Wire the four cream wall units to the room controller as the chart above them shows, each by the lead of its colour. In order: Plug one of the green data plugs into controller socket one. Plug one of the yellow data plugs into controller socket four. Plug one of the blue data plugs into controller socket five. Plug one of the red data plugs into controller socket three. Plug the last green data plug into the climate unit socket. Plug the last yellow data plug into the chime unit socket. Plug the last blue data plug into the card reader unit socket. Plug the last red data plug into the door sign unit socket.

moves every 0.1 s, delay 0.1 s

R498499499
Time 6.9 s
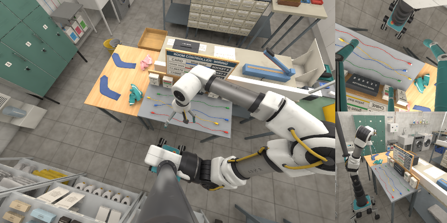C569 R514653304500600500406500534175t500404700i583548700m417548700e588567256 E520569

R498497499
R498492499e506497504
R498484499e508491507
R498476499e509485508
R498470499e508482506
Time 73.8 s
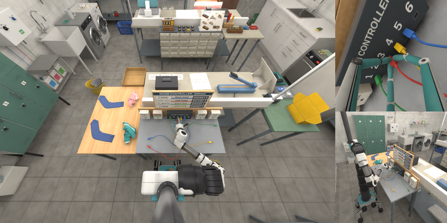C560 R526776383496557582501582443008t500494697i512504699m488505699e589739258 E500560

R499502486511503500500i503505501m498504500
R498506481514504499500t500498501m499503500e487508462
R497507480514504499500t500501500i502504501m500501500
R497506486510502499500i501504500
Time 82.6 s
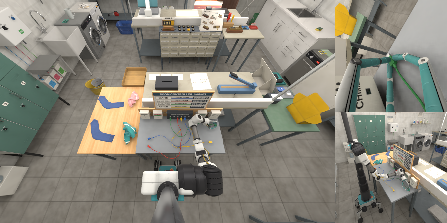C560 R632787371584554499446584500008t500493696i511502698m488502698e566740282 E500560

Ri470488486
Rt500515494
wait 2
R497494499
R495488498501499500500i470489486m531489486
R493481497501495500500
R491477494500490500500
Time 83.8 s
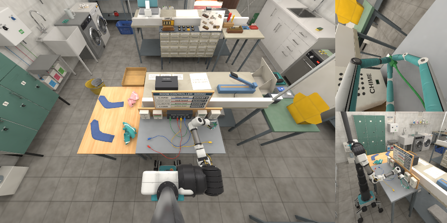C560 R627777369582555517446584489007t500493696i511503699m489503698e570743270 E500560

R486477490500477500500e522501453
R483479490500477500500t500514495i469489485m532489485
R480483491500477500500
R479486492501477499500
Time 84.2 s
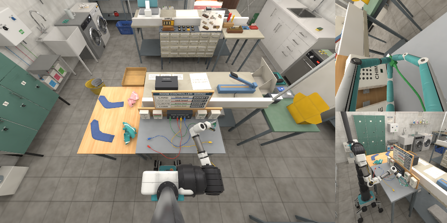C560 R622770368574555539451583474007t500493696i511503699m489503698e578744253 E500560

R477490493501477499500
R476493494500476500500
R475495495500476500500
R476497496500477500500
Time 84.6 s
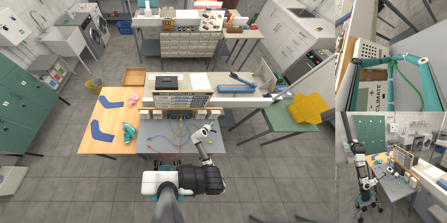C560 R612766367557555561463584460007t500494696i512503699m489504698e590739236 E500560

R476499497501477500500t500512496i468490485
R476500498501477500500
R477501498500476500500
R477503499500476500500
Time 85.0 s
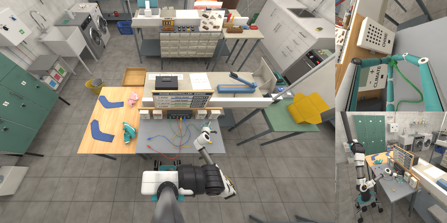C560 R602767368538554575476584452007t500493696i511503699m489503698e601731228 E500560

R478506501500476500500e531473487
R479509503500477500500
R483511507500477500500
R487513511500478500500i467490484m533489484
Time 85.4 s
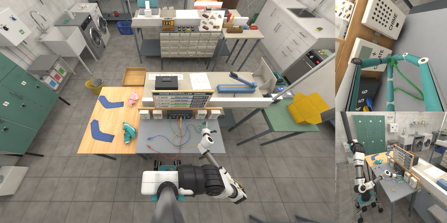C560 R594769369518554582489584447007t500493696i511503699m489504698e608724225 E500560

R491514516500483500500
R492512519500488501500
R494509518
R496506514
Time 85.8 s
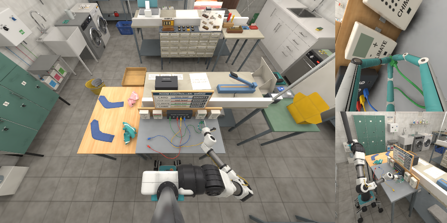C560 R589774375501554584499584446007t500494696i512503699m489504698e616718230 E500560

R498502508
hold
R499499500
hold
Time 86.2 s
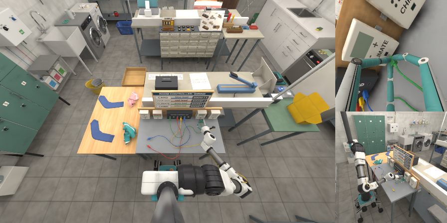C560 R589776378500555584499584445007t500494696i512503699m489504698e616719233 E500560

Rt500511496i466491484
hold
R499499500500499500500
R499499501500497500500
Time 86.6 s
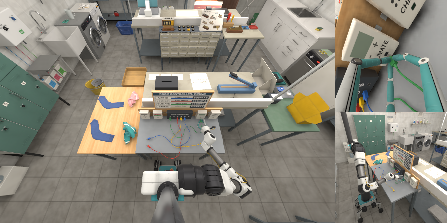C560 R589776378500555584499584445007t500494696i511504699m489504698e616719233 E500560

R500499502499495500500m533489484
R500498504498494501500i466491484
R500498505498493501500
R500498506t500510496
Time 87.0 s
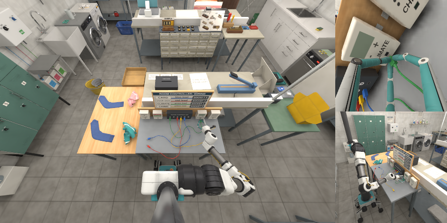C560 R589776380494556583502583444007t500494696i511504699m489504698e621714237 E500560

R500499506
R499499506
R498498506
R498498506t500510497
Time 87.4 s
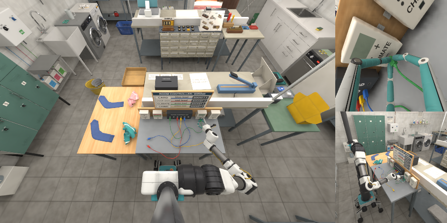C560 R589776382492556582503583444007t500494696i511504699m489504698e622713239 E500560

R499498506i466491484
R499499505m533489484
hold
hold
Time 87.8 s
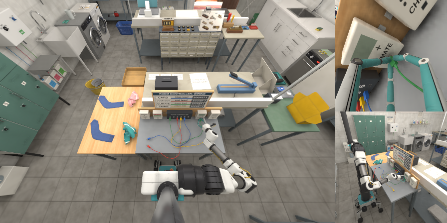C560 R589776384492556582503583444007t500494696i511505699m489505698e622713241 E500560

hold
R499499501t500506498i478493491m523493491
R499499500t500501499i494498498m506498498
R499499499t500499500i501500500m499500500
R499499497501500500500t500499500i501501500m499500500
R498500492505502500500t500498500i501501500m499501500
R497502486510505500500
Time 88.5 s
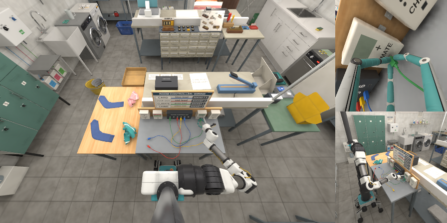C560 R589776383492556582503583444012t500493697i514506699m486506699e622713240 E500560

R497504481513507499500
R498506480514507499500
R499505485510505499500
Rt500497501
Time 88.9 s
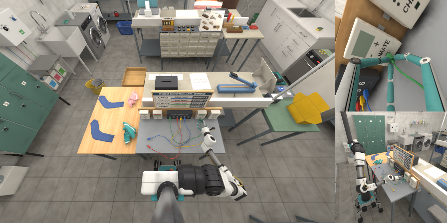C560 R588777378498543590500590457013t500491696i514506699m486506699e601729224 E500560

Rt500495502i500501500m500501500
R500499500501501500500t500496503i498500501m502501501
Rt500500502i496499501m504499501
Rt500503501i495498500
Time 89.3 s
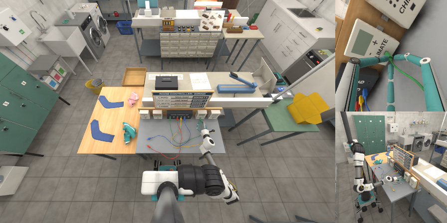C560 R589777377500541591500591459016t500487699i513507700m487507700e598731223 E500560

Rt500501500i497499499m502499499
Rt500508497i490494496m510494496
Rt500502500i499499500m502499500
Rt500505499i494497498m507496498
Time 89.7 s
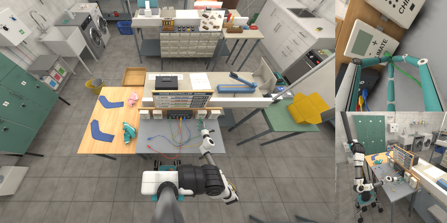C560 R589777377501541591499591459004t500492698i507504698m492504698e598731223 E500560

Rt500505498i492496497m507496497
Rt500506498m508495497
R499498504
R499497507
R499497511
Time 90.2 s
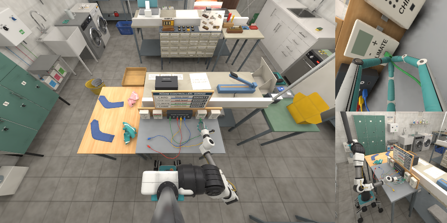C560 R589777377501541591499591459003t500493698i507504699m493505699e598731223 E500560

R498496513i491495497m508494497
R498496515t500505498i489493496m509493496
R498495516t500505498i488492495m511491495e502501513
R499496513t500506498i487491495m512491495e502501511
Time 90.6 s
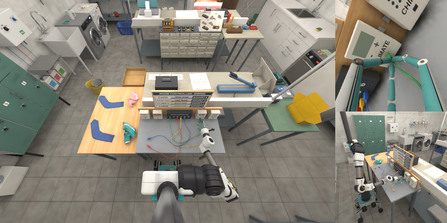C560 R589776380501541591500591459003t500496697i507506699m493507698e600731227 E500560

R500496513t500506498i486490494m514489494e502501510
R500496512t500506498i484488494m515488494e502501509
Rt500507498i483487493m516487493e501501508
Rt500508497i482486492m517486492
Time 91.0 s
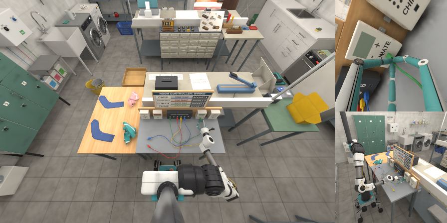C560 R589776381501541591499591459002t500498696i507507698m493508698e600731228 E500560

Rt500508497i480486491m519485492
Rt500509497i479485491m520484491
R499498511t500510496i478484490m521483490
R499499507t500511496i476483489m523482490
R499501503m523482489
R499501500t500504498i484488493m515487493
R499501498t500491501i500498498m500496498
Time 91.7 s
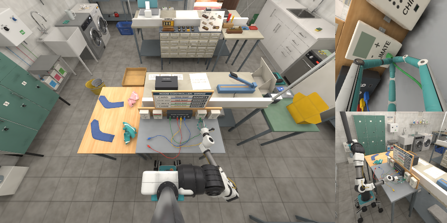C560 R589776381501541591500591459001t500498696i507506699m493508698e600731227 E500560

R499499496t500482503i510505501m489503501
R499496494t500483503i512507501m488505502
R499490490i511506502m489505502
R499485488500501500500t500497501i504502501m496502501
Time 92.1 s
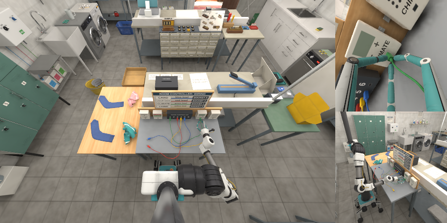C560 R589776378501541591499591459024t500481699i515509699m484509699e599731224 E500560

R497479486499507500500m500501500
R496477485499514501500t500501500i499500500m501500500e480509486
R496480480499520502500e463518484
R497484475498523502500e451522483
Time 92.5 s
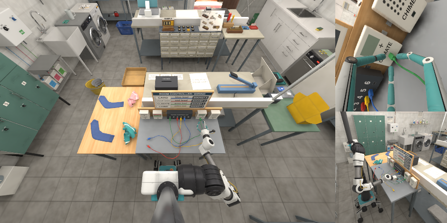C560 R588770374507541591496591459032t500478700i519511700m481511700e598730220 E500560

R499490471498524501500e447521484
R500494471498524501500e443520487
R501497471498524501500
R502497472498524502500
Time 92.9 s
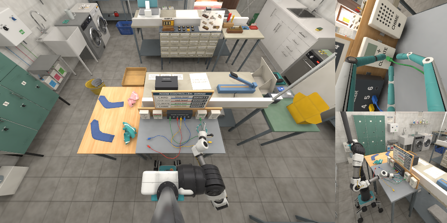C560 R590766364531544584482590460031t500478700i519511700m481511700e580737214 E500560

R503498472498524502500
R504498473498524502500
R504499473498524501500
R504499474498524501500
